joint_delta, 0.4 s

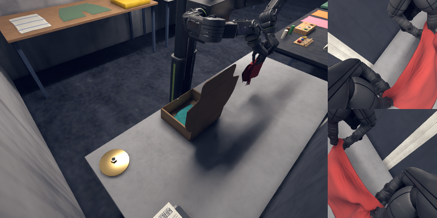R joints 110 42 -108 131 61 -64 76, 443 -67 258, 0 0 -100, 93 37 0, 1, tips 13 27 105, 20 40 105, 7 40 105, -9 36 47, -18 35 43. L joints 114 41 -112 131 62 -61 78, 443 65 257, 0 0 -100, -92 38 0, 0, tips 12 -29 105, 21 -42 105, 7 -40 106, -9 -36 47, -18 -35 43. Torso joints 761. Base. Camera 679 -1082 796, -47 51 -71, 73 69 1

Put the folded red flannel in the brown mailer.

R500500500499500501499499t501517494i497493496m498493496r500500500l501499501 L500500500499500500499501t502481493i497506497m497509495r500500500l501501501 B439387489
